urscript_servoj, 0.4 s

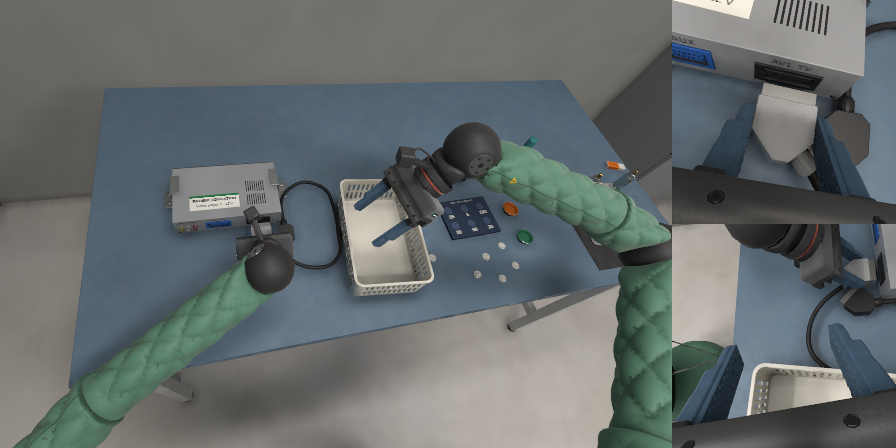R joints 89 54 -69 117 -63 70 -26, 668 -118 234, 1 67 -74, 100 -1 0, 70. L joints 65 35 -63 117 -143 86 58, 805 47 39, 69 -14 -71, -19 -98 0, 46. Torso joints 522. Camera 420 153 785, 41 -32 -85, -39 -91 15
servoj([1.5585, 0.9498, -1.2015, 2.0380, -1.1060, 1.2252, -0.4535]) # right
rq_move(93) # right
servoj([1.1301, 0.6128, -1.1072, 2.0465, -2.5012, 1.5053, 1.0192]) # left
rq_move(149) # left
set_torso([0.522])

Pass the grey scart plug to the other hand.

servoj([1.5581, 0.9463, -1.2023, 2.0373, -1.1083, 1.2237, -0.4514]) # right
servoj([1.1292, 0.6153, -1.1056, 2.0464, -2.5021, 1.5046, 1.0203]) # left
rq_move(172) # left
